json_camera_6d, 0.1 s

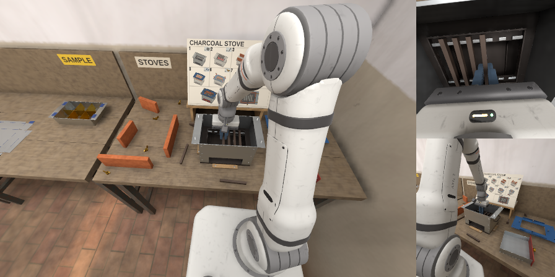R 74 -10 746, 0 63 78, -100 -5 4, 9. Base. Camera 674, 0 -62 -78
{"arm": {"position": [0.074, -0.010, 0.746], "rotation": [-0.063, 0.779, -0.624, -0.998, -0.051, 0.037], "gripper": 0.009}, "base": [0.000, 0.000, 0.000]}

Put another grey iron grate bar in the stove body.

{"arm": {"position": [0.074, -0.007, 0.748], "rotation": [-0.063, 0.779, -0.624, -0.998, -0.051, 0.036], "gripper": 0.000}, "base": [0.000, 0.000, 0.000]}
